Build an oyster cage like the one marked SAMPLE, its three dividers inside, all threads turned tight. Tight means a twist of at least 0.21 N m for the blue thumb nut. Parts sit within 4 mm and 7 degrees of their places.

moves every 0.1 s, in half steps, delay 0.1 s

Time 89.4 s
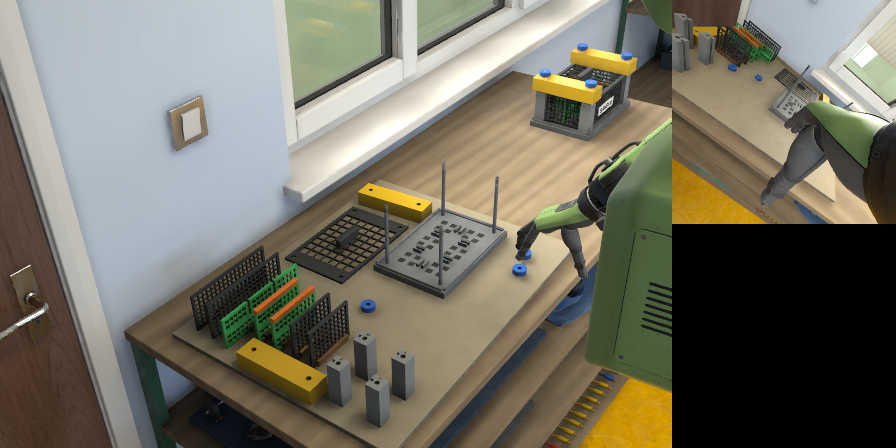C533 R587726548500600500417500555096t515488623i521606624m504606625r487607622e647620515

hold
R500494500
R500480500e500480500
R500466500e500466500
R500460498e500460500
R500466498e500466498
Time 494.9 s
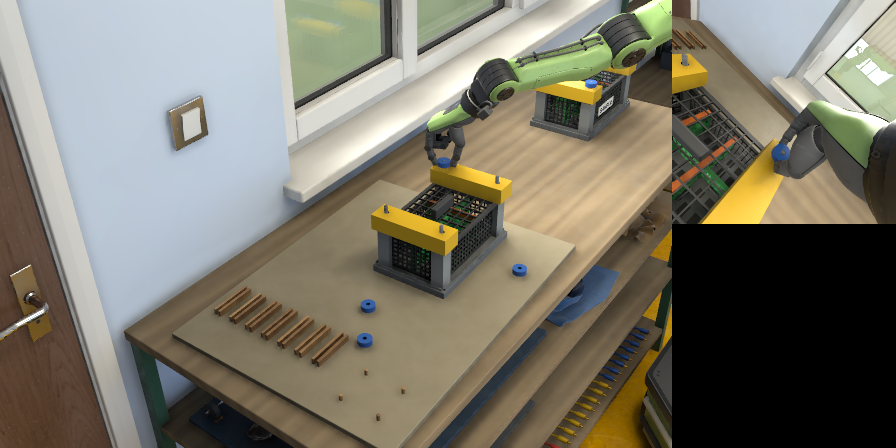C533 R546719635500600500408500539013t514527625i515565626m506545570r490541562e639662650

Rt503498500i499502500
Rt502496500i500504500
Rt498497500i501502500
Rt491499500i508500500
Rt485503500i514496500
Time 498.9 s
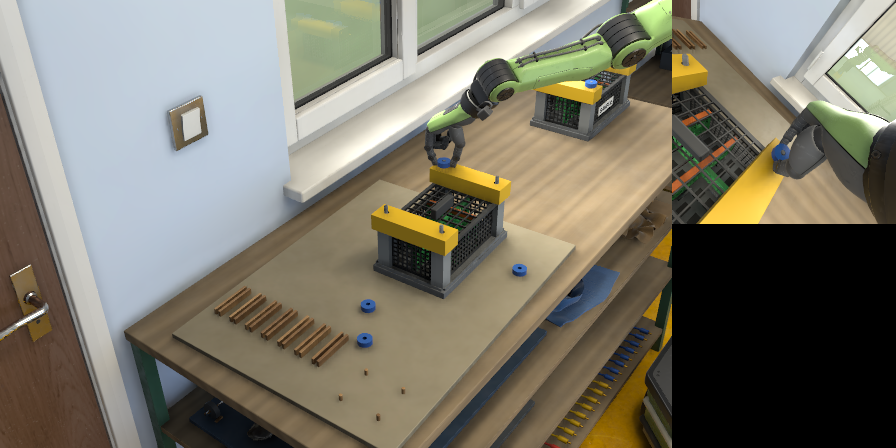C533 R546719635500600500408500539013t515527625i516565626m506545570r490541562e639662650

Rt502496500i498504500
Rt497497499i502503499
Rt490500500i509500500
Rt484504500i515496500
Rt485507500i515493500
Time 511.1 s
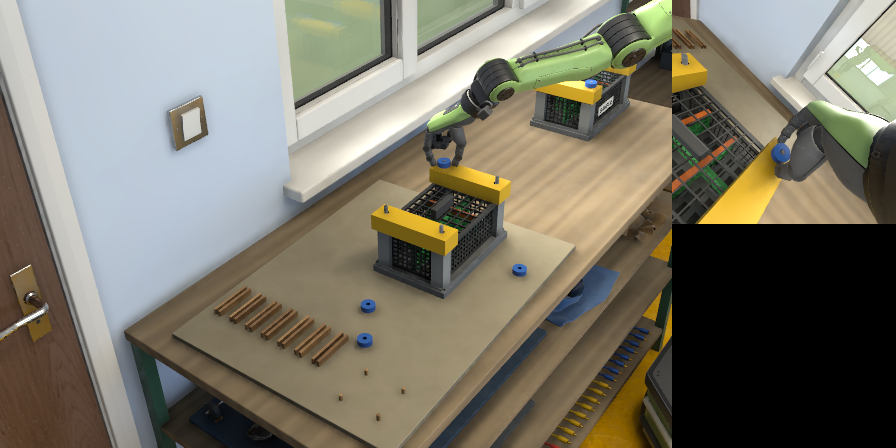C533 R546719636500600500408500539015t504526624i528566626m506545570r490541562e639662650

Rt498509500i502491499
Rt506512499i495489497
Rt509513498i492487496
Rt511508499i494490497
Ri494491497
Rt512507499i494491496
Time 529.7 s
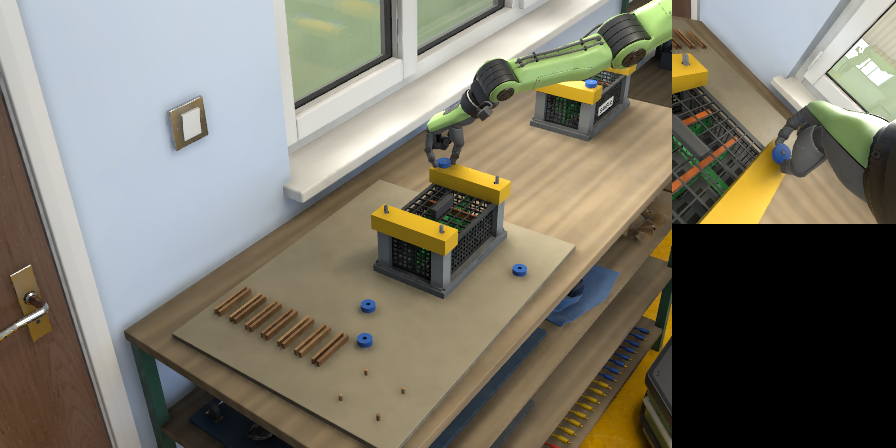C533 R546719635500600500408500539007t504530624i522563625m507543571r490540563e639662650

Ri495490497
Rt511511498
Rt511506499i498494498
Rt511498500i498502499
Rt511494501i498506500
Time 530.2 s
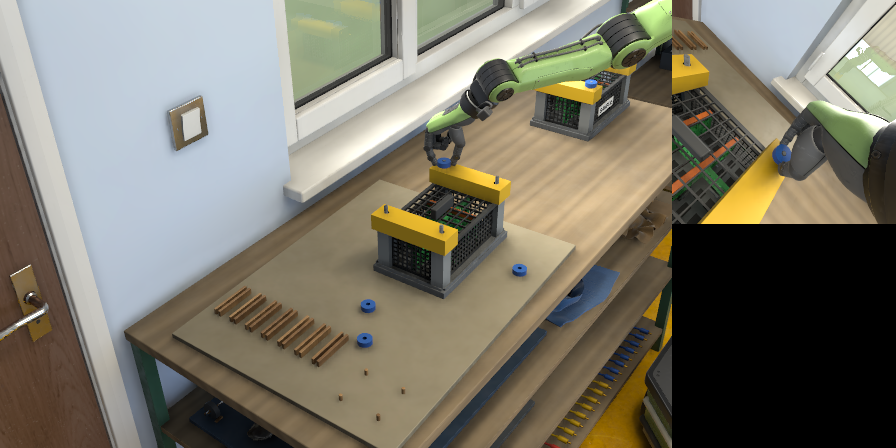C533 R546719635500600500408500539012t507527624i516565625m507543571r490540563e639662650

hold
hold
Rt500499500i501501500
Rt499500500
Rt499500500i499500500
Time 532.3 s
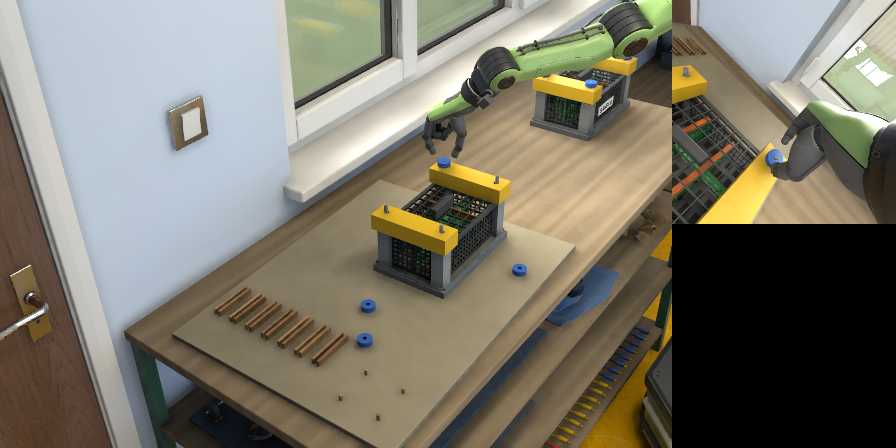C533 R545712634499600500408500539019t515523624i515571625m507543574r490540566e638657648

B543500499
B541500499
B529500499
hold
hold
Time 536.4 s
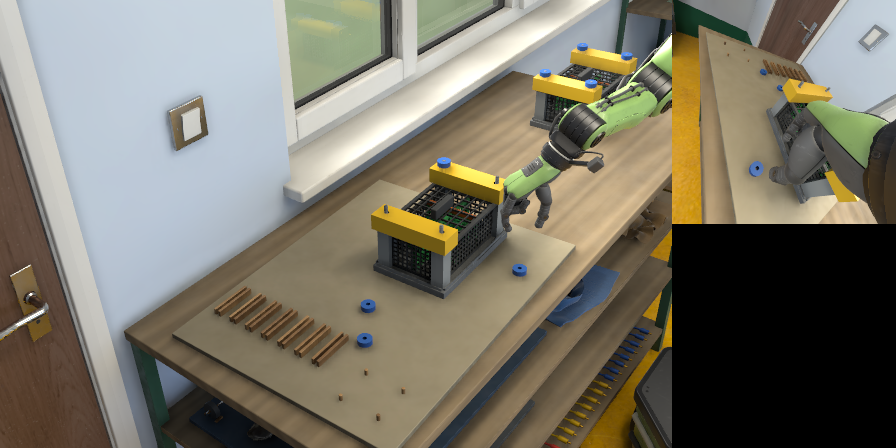C533 R581728583500600501401500487029t515516624i515577625m507543574r490540566e655686641

R500530498e500532500
R500544500e500544500
R500554500e502546500
R500556500e502546500
R500552498e502546500
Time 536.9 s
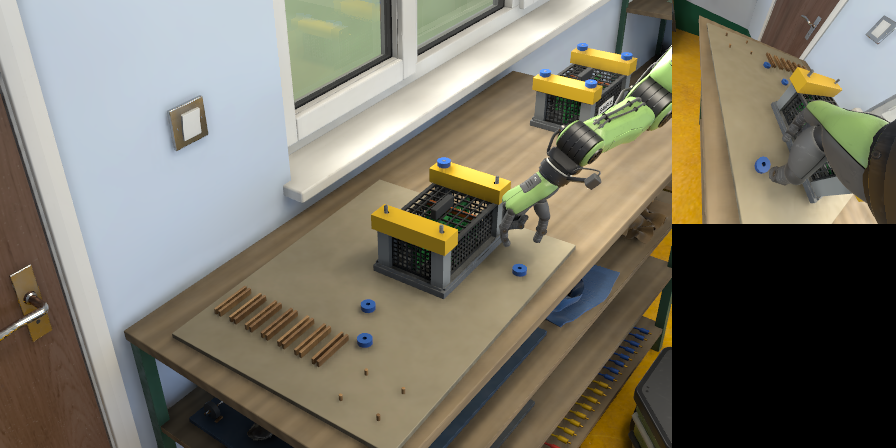C533 R581740583501600500401501487029t515516624i515577625m507543574r490540566e656696641

R500546498e500546500
R500544498e500546500
R500544500e500546502
R500544500e500546502
R500536500e500544502
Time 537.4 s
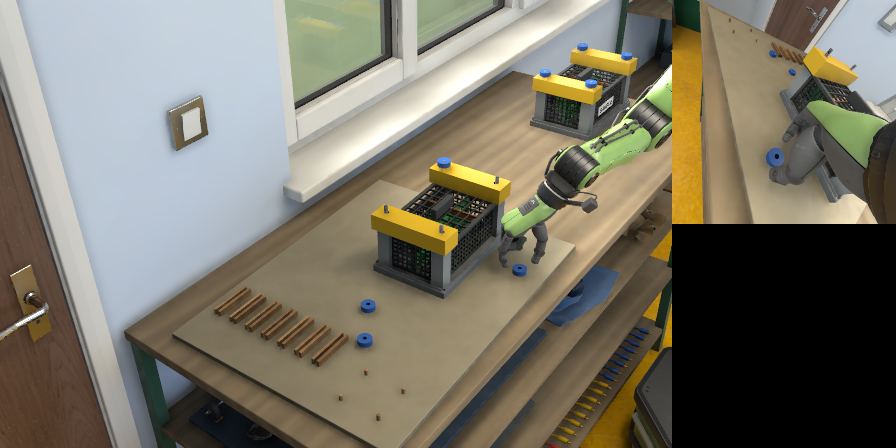C533 R580752583500600500401500487029t515516624i515577625m507543574r490540566e655709641

R500524500e498534501
hold
hold
hold
hold
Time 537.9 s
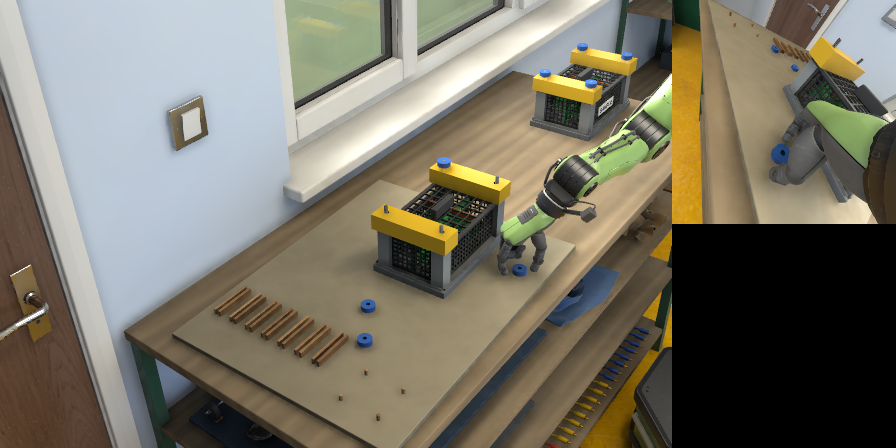C533 R580755583500600501401500487029t515516624i515577625m507543574r490540566e655713641

hold
Rt500508500i500494500
Rt500513500i500488500
Rt500512500i500488500
Rt500501500i500499500
Rt500504499i500496499m500500499r500500499
Rt500509497i501491497m500500497r500500497
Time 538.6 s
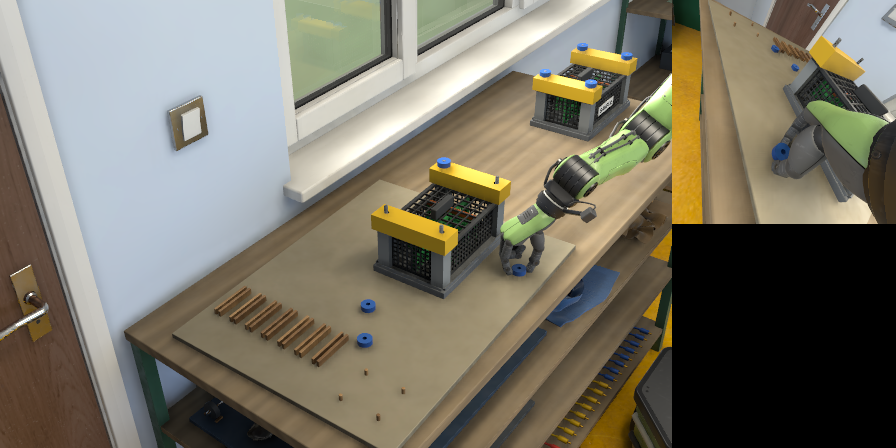C533 R580755583500600501401500487015t515526625i515569626m507543574r490540566e655713641

Rt500512497i501488497
Rm500500497r500500497
Rt501510498m500500497r500500497
Rm500500497
Rm500500497r500500497
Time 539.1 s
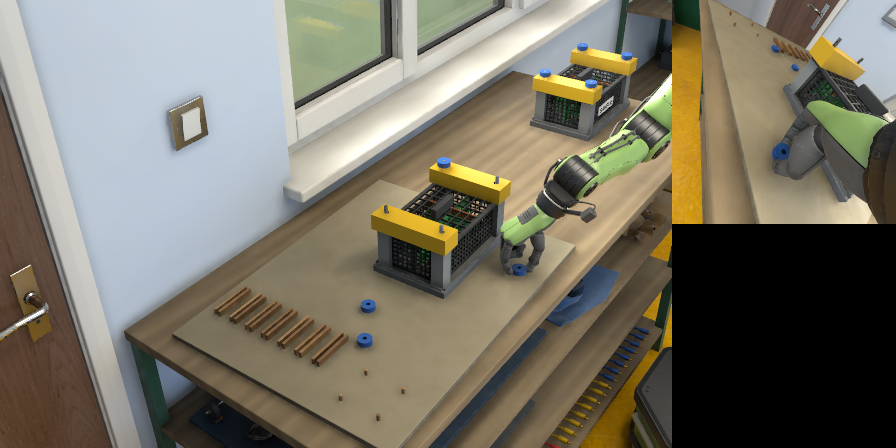C533 R580755583500600501401500487012t515528624i515566625m507543569r490540561e655713641

R500498500
R500488500m500500497r500501497e500488500
R500472500e500472500
R500456498m500500497e500460500
R502448500m500501498r500501499e500456502
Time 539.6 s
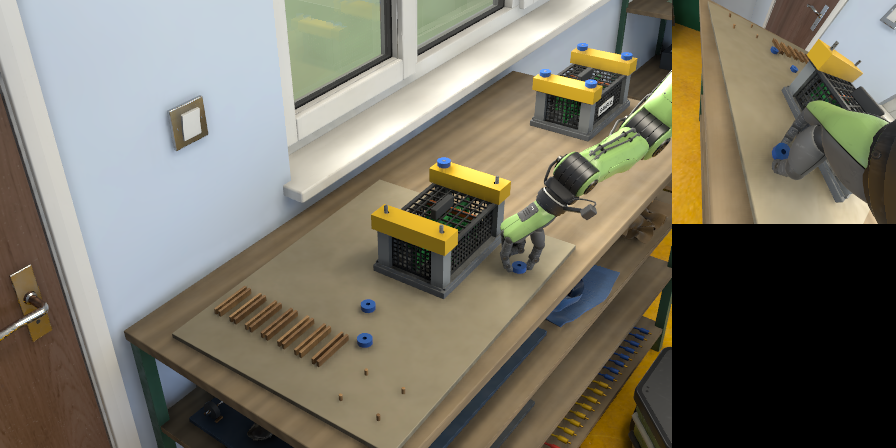C533 R580751583500600501401500487012t516528624i515567625m507543565r490541557e655708641

R502448500e500454502
R500452500e500454500
R500456500t500510498m500501499r500502499e500456500
R500454500e500456500
R500454500e500456500
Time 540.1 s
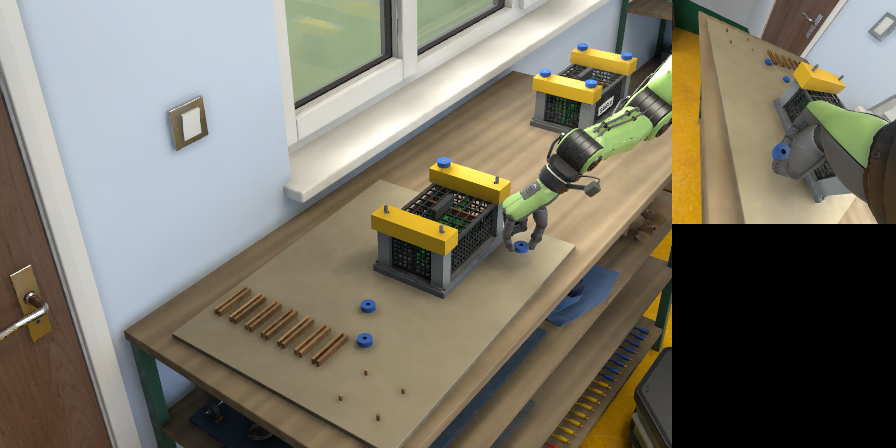C533 R581738583500600501401500487013t516528624i515567625m507545563r490543556e655696641

R500456500e500456500
R500460500e500456500
R500468500e502458500
R500482500e502472500
hold
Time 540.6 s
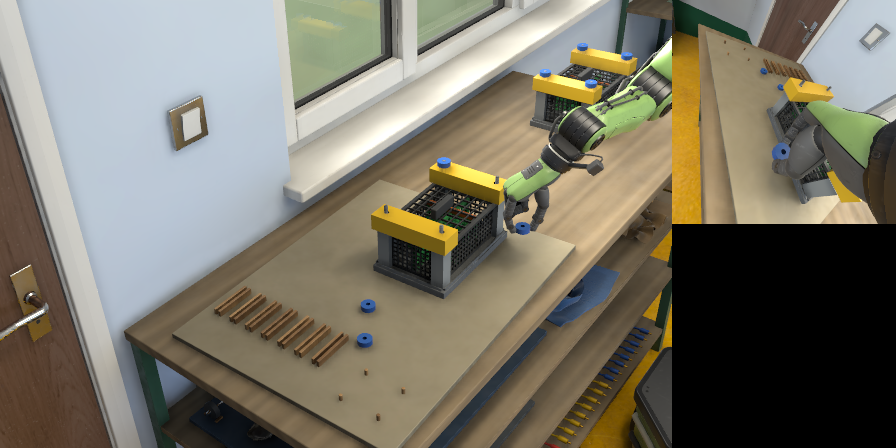C533 R580728583500600501401500487013t515528624i515567625m507545563r490544555e655686641

hold
hold
hold
R496484517500510500500
R491468537500524500500
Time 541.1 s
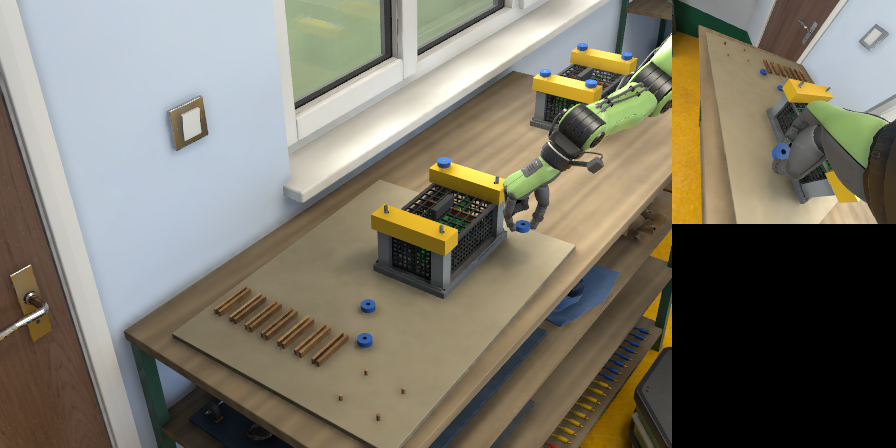C533 R580728583500600500401500487013t516528624i515567625m507545563r490544555e655685642

R483454560498538500500
R480446573500548500500
R478444581500554500500
R480448584502556500500t499510497
R481464580502554500500
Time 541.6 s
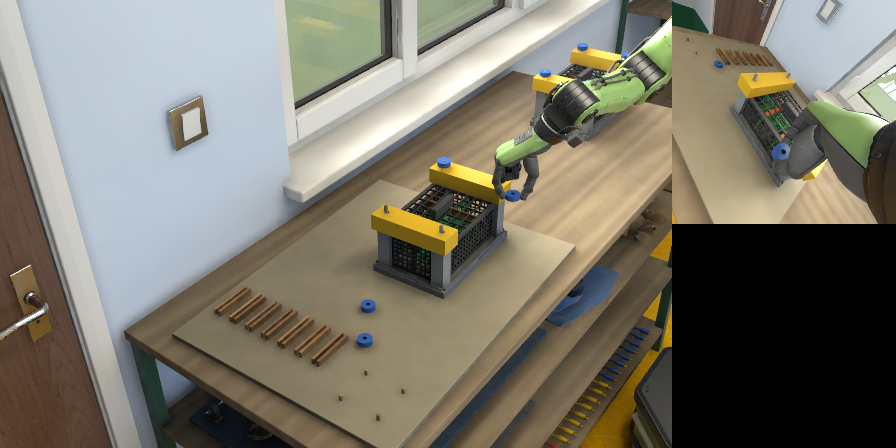C533 R576715600500600499403500526013t515528624i515567625m507545563r490544555e648680650

R483482572502550500500
R486498556502540499500
R491504539502528499500
R495504521500516500500
hold
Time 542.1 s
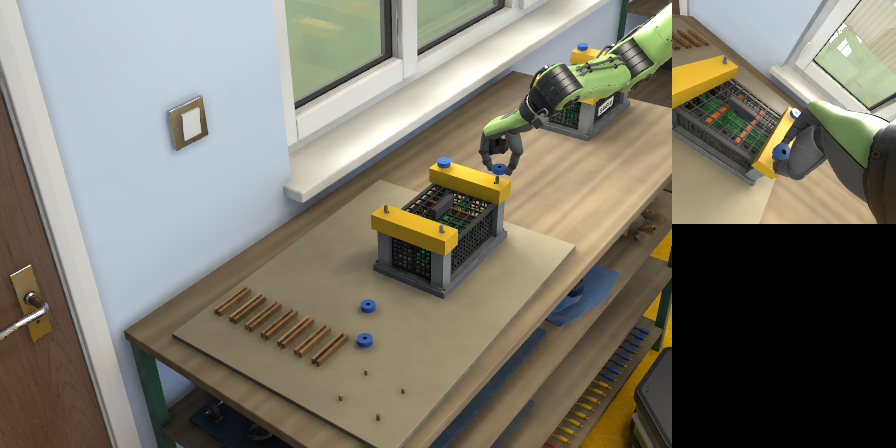C533 R572713615501600500419500559013t514528624i515567625m507545563r490544555e644676653

hold
hold
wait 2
R500502500
R502504500
R502506500e500506500
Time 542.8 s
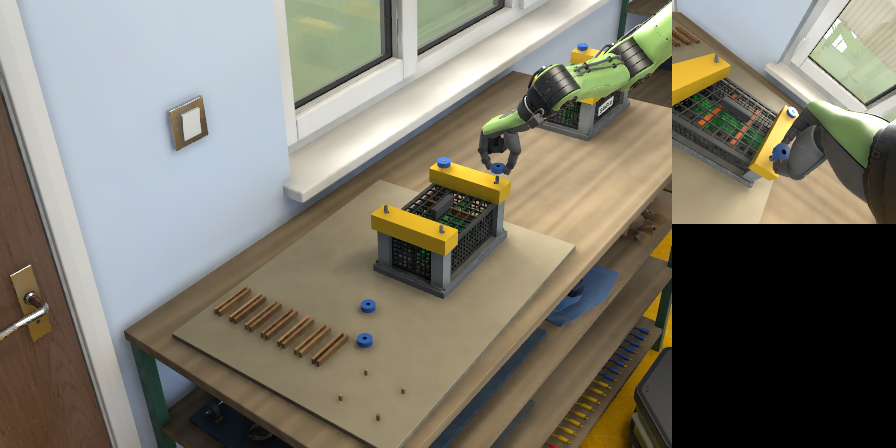C533 R572713615500600500420500560013t514528624i515567625m507545563r490544555e645676653

R500506500e498510500
R500506500e499510498
R500506500e498510500
R500508500e500510500
R500510500e500510498
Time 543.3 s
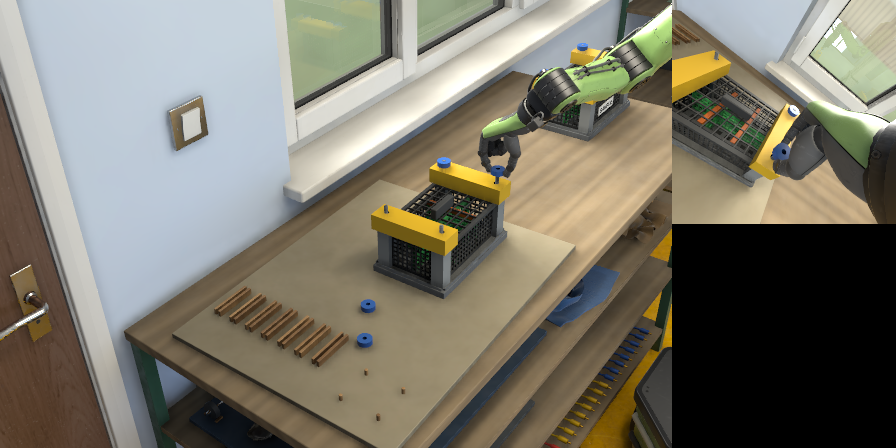C533 R572715616500600500420500560013t514528624i515567625m507545563r490544555e645679653

R500510500e499510498
R500508498e500510498
R500508498e500510500
R500506500e500508500
R502506500e500508500
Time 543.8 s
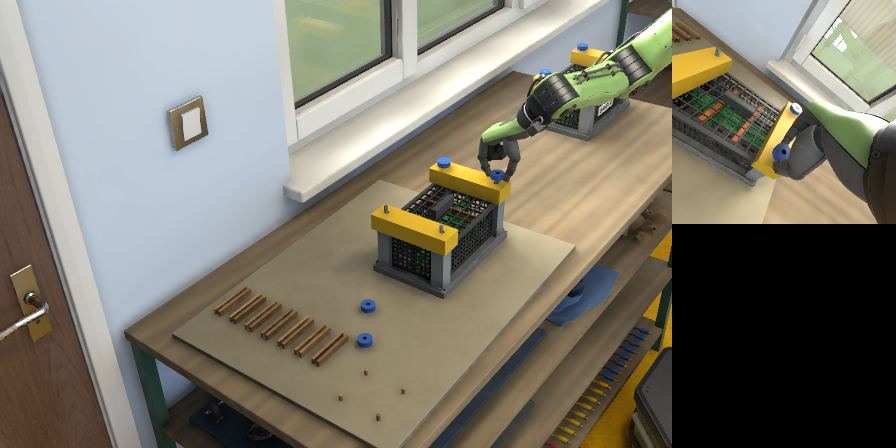C533 R572717615500600500420500559013t514528624i515567625m507545563r490544555e644681653

R502504500e500506500
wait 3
Rt500505499i501494499
Rt500501500i500499500
Rt500499500i500501500
R500502500t500497500i500502500
Rt500496500i500503500
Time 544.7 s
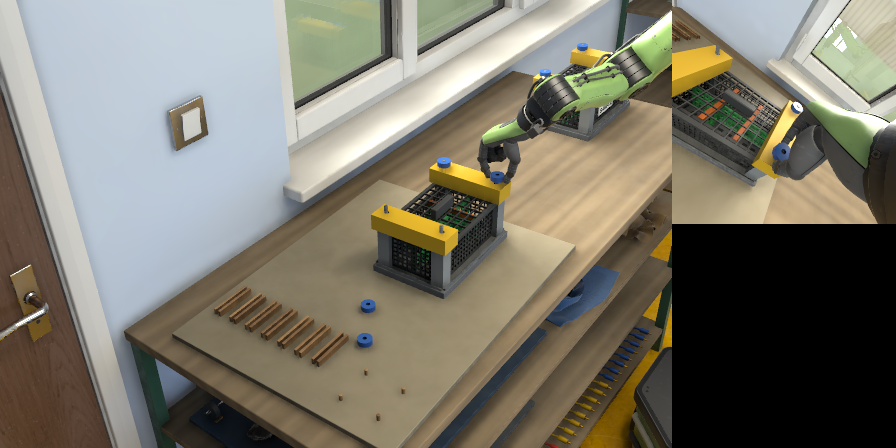C533 R572718615500600500420500560016t514526624i515569625m507545563r490544555e644682653

Rt500492500i500507500m500499502r500499502
Rm500499506r500498506
Rm500498507r500497506
Rm499499507r500498506
Ri500501500m499500505r500499505
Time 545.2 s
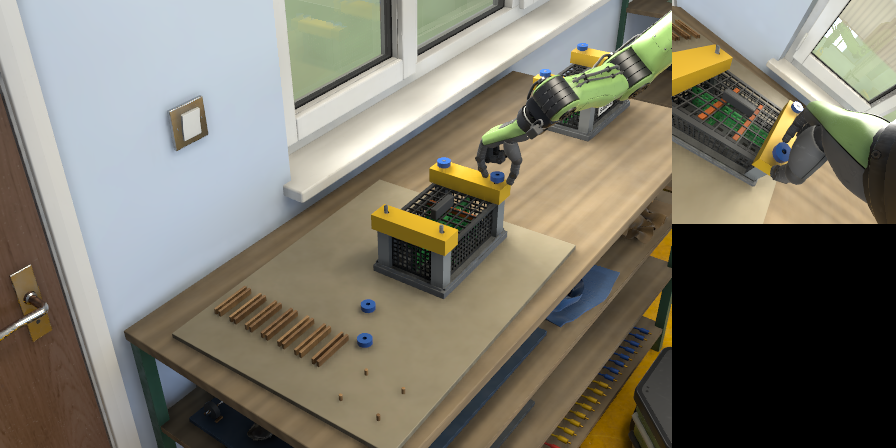C533 R572718615500600500420500560026t514518624i515576625m507543570r490540562e645682653

Rt500499500m500501504
hold
Rm500500501r500500501
Rt501499500
hold
R504500499500498500500
R512500493500496500500
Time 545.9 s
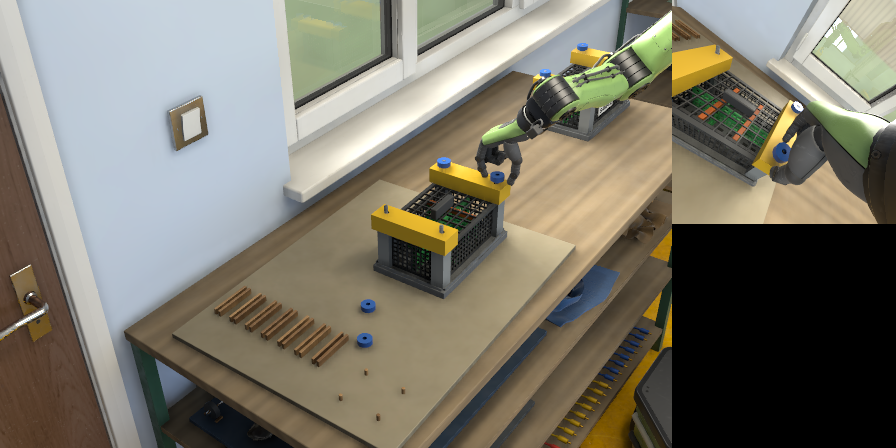C533 R573718615500600500419500559028t515517624i515576625m506544574r490540566e645682653

R520500495
R524500502500502500500
R527500507
R531500501i500497500
R531498491500496500500i501496500
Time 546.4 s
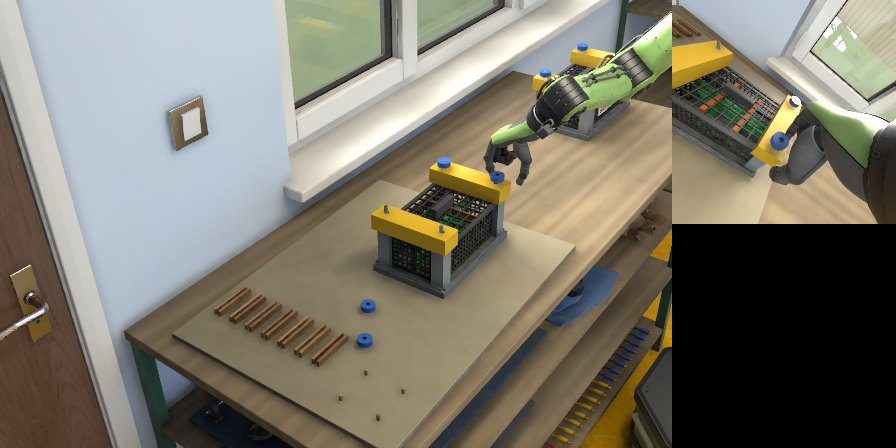C533 R579718616500600500419500559030t515517624i514580625m506544574r490540566e647683656

R531500483498490500500
R525500475498484501500i501493500
R510500465496480501500i502492500
R492498463496482501500
R473500469498486501500
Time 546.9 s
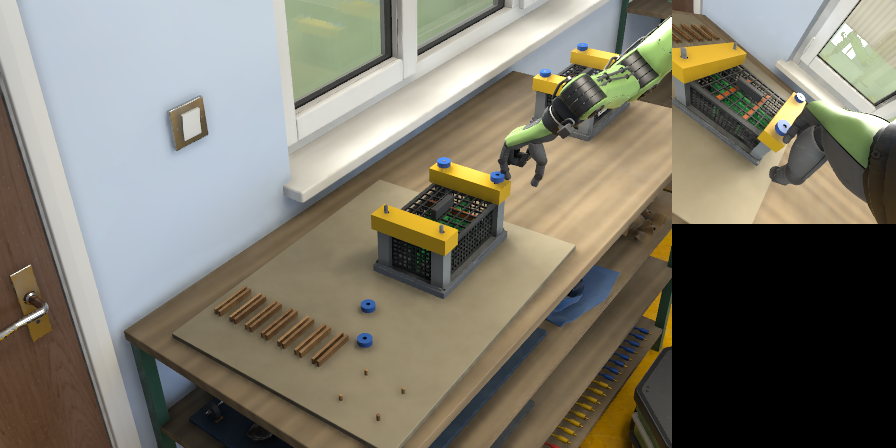C533 R583718611499600498413500549025t515517624i515571625m506543574r490540566e650685657

R463504483m500500501
R464506497500500500500i501505500
R467504508500506498500i500507500
R473502518502512499500i499509500
R481500526502514500500i498510501
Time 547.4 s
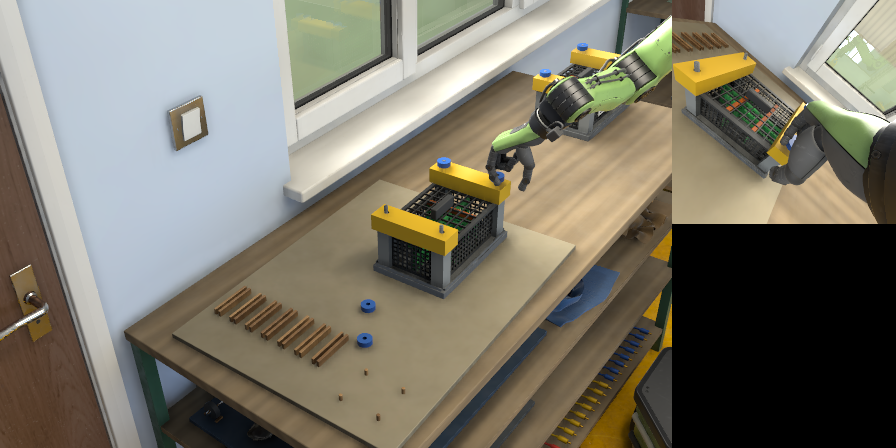C533 R575718609500600498413501550025t515517624i517571624m506543574r490540566e647684653

R492502531502516500500i498509501
R507502532504516499500i498507501
R519500525502512499500i498502500
R526498510502508500500i499498500
R529498501500502500500i500496500
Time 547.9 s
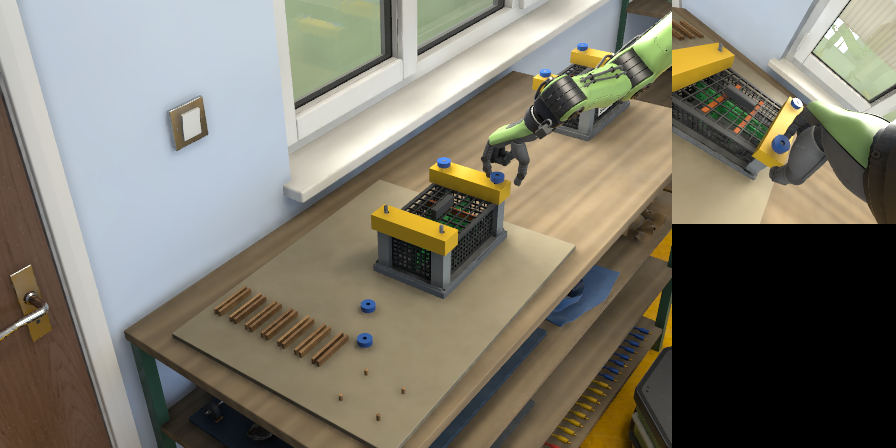C533 R577718616500600500420500559030t515517624i515580626m506543574r490540566e647683656

R529500491500496500500
R530500485498490500500i501495500
R525500475498484500500i501493499
R510500467498480501500i502492499
R492500463498480501500i502493499
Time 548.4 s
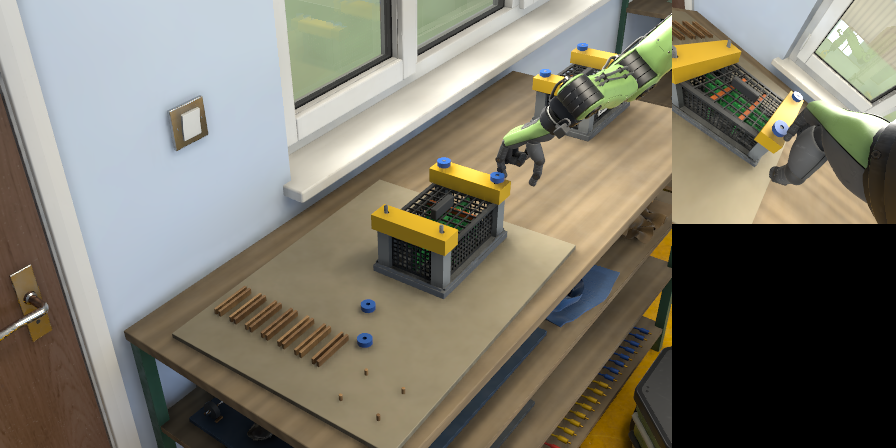C533 R584718612500600499414500552027t515517624i514575625m506543574r490540566e650685658

R475500469498486501500i502497500
R463504481
R462504497500500500500i501504501
R467504508500506498500i500507502
R473502518502512499500i500509502
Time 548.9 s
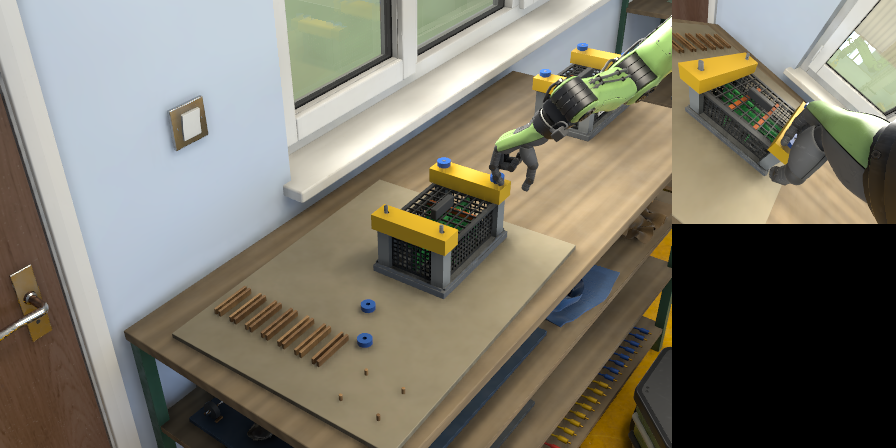C533 R577718608499600498412500548024t515517624i517569624m506543574r490540566e647684653

R481502526502514499500i499510501
R492502531502516499500i498510501
R507502532502516499500i498508500
R519500525502512500500i498503500
R526498512502506500500i499498499
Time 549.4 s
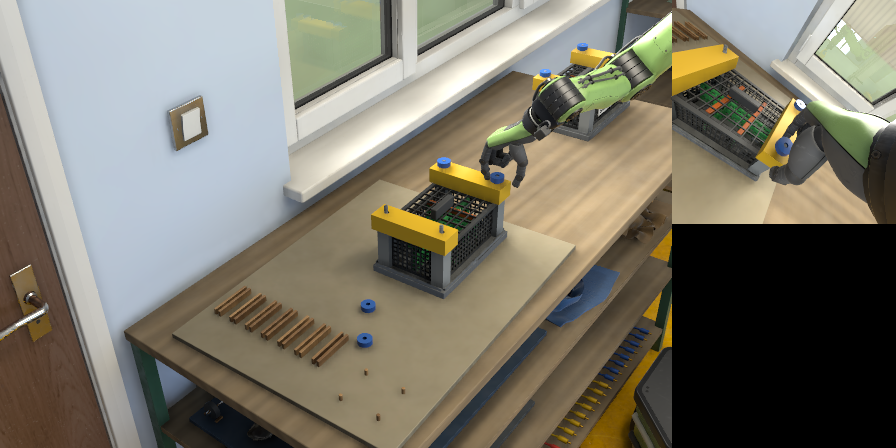C533 R576719615500600500419500558030t515517624i516581626m506543574r490540566e646683655

R529498501i500496499
R527500490500496500500i500496500
R529500484498490500500i500495500
R525500475498484501500i501493500
R512500468496480501500i502491500
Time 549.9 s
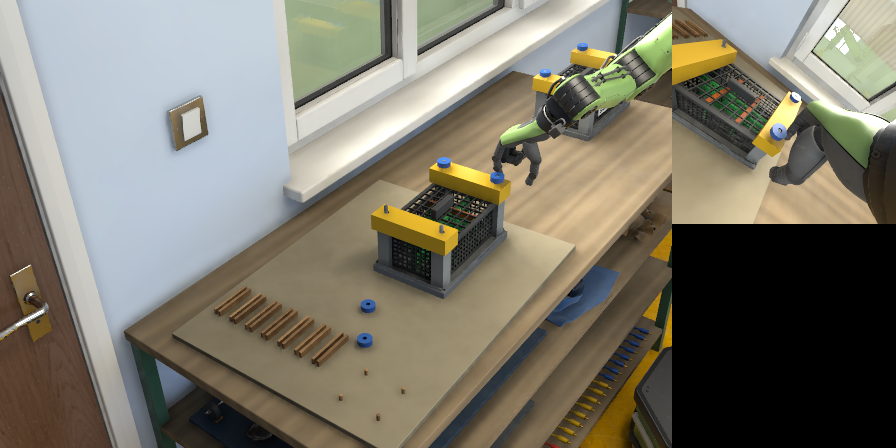C533 R583719614500600499416500554030t515517624i513581625m506543574r490540566e650685658

R492500463498482501500i502492500
R473500467498486500500i502496500
R463504481
R462504497500500500500i501504500
R467504510500506500500i500506501
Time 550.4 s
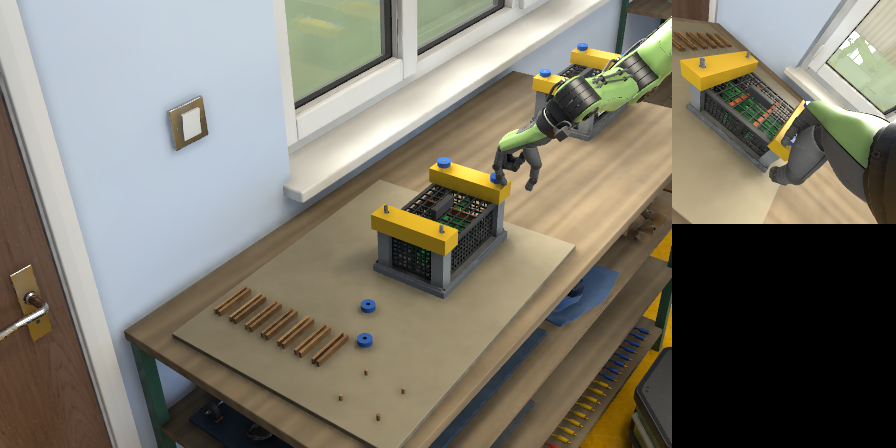C533 R578718608499600498412500547024t515517624i516568624m506543574r490540566e648685654

R475502519500512500500i500508501
R484502525502514499500i499510501
R492502531504516499500i498510501
R504502534504516499500i498509501
R518500527502512499500i498504500
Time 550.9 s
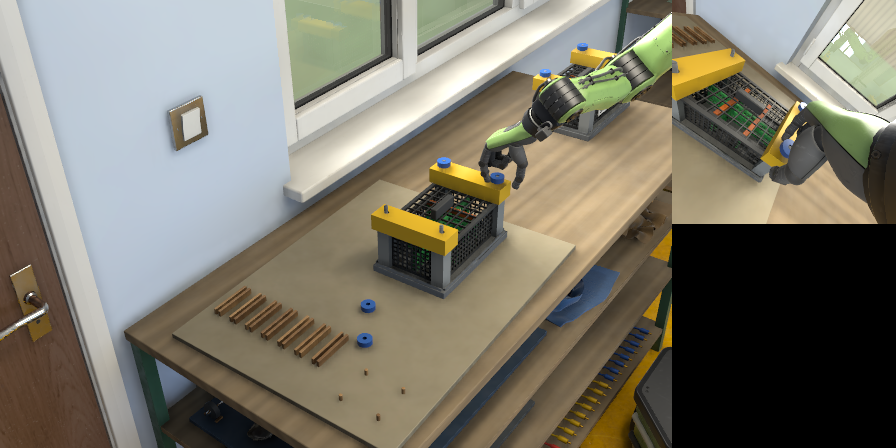C533 R575719614500600500418500557029t515517624i516580626m506543574r490540566e646683654

R528498513502508500500i499499500
R531498499500502500500i499497499
R529500491500496500500i500496499
R529500484498490500500
R522500477498484501500i501493500
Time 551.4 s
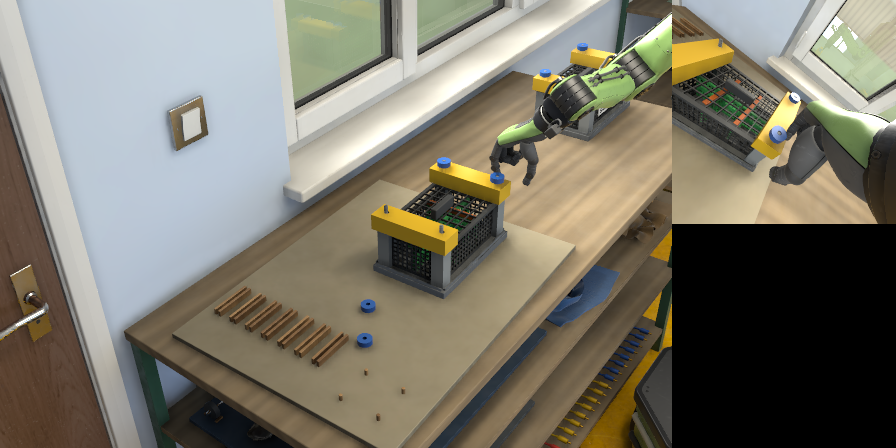C533 R582719615500600500418500557031t515517624i514582625m506543574r490540566e649684657

R512500468498480501500i502492500
R494498464498480501500i503492500
R474500465498486501500i503495500
R462504480i501500501
R462504497500502500500i500503501
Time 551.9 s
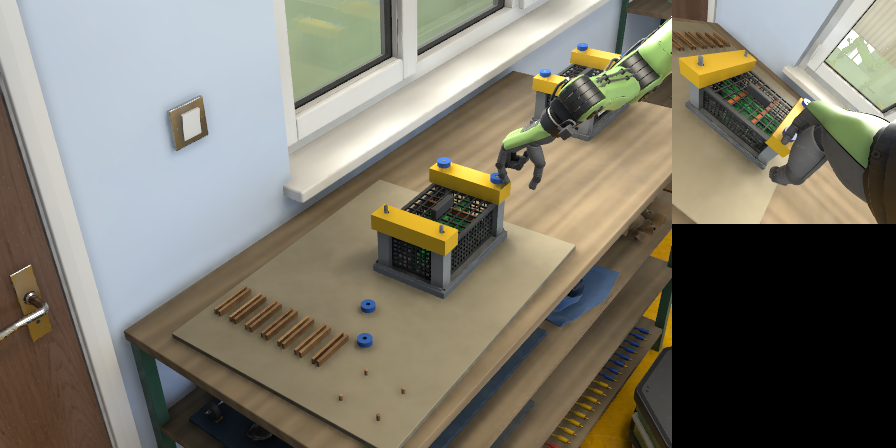C533 R580718608499600498411500546024t515517624i516569625m506543574r490540566e649685655

R470502511500506500500i499505501
R477500519502510500500i499506500
R484500525502514499500i499506500
R494500532504516499500i498508500
R498500533504516499500
